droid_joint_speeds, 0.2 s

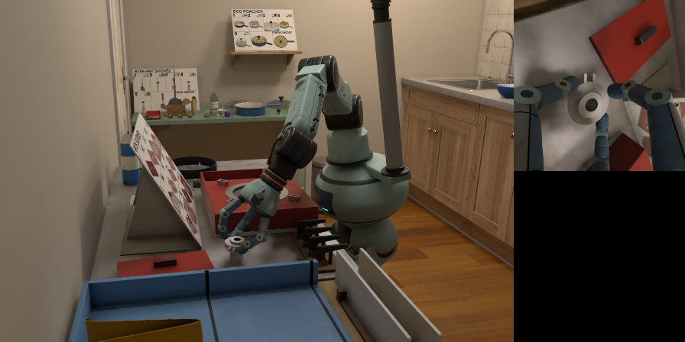R joints -53 52 60 -52 49 142, 517 523 56, 60 0 -80, 40 -87 30, 46, tips 0 -37 147, 17 10 142, -30 22 146. Torso joints 180. Base. Camera 806 1535 535, -31 -91 -29, -95 32 0

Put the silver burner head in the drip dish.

[0.00, 0.00, 0.00, 0.00, 0.00, 0.00, 0.71, 0.000, -0.021, 0.006, 0.025, 0.010, 0.008, -0.024, 0.012, 0.011, 0.000, 0.000, 0.000, 0.00]
